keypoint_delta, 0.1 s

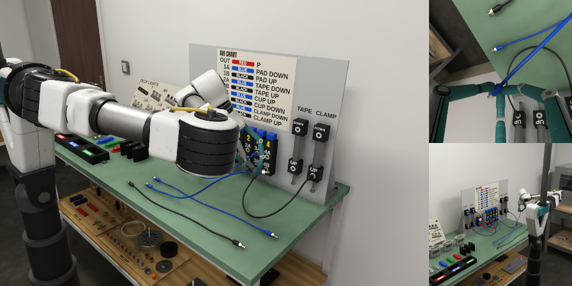R 135 447 869, 50 86 -1, 10 -4 99, 8, tips 0 -17 199, 5 5 197, -6 4 198. Base. Camera 668, 1 38 92, 100 -1 0

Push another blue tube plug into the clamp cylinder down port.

R530483500503501528492501519t501521493i491485493m504485496 B500500500
